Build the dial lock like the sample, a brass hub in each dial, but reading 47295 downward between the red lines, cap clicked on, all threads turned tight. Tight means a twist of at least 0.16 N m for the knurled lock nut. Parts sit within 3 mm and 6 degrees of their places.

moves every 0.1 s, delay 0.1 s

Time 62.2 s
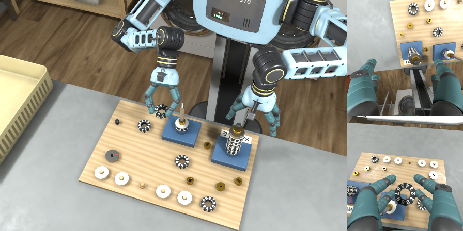C552 R493720427490575435401500514034t519475631i519525631m481529632r481471632e458722511 L558708408500600500409500542112t519566631i519434631m481434631r481566631e630664432

R538498520501488500500m500486497r500514497
R526511514501492499500m500486496
R513517508m500485496r500515496
R505517504
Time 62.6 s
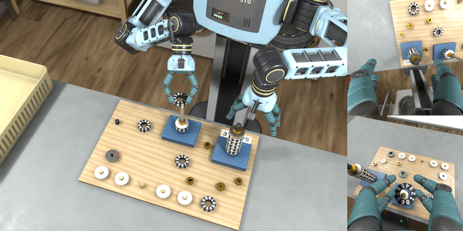C552 R507717434500575434400499500034t519475631i519525631m481529632r481471632e461723508 L559708408500600500409500542112t519566631i519434631m481434631r481566631e630664432

R501515502m500484496r500516496
R500512501e496502507
R500509501m500483495r500517495
R500506501
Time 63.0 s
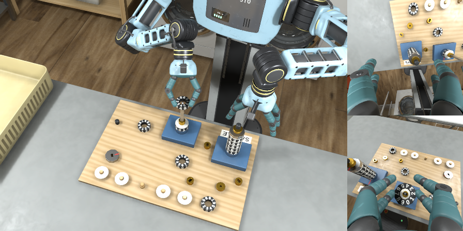C552 R508723434501576435400500498034t519475631i519525631m481528631r481471632e460725511 L558708408500600500409500542112t519566631i519434631m481434631r481566631e630664432

Rm500482495r500518495
hold
Rm500481495r500519495
Rr500520495
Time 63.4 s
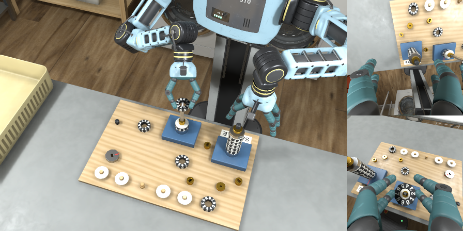C552 R508724434501576435400500498034t519475631i519525631m481528631r481472631e460725512 L559708408500600500409500542112t519566631i519434631m481434631r481566631e630664432

Rr500520494
Rm500480494r500521494
hold
Rm500479494r500522494
hold
Rm500478493r500523493
R500500502t500494500i500506500m500483495r500518495
R500504502500501500500i500507500m500484495r500517495
R500510501i500506500m500485495r500516495
R500520501500502501500m500485495r500515495
R500529501m500486496
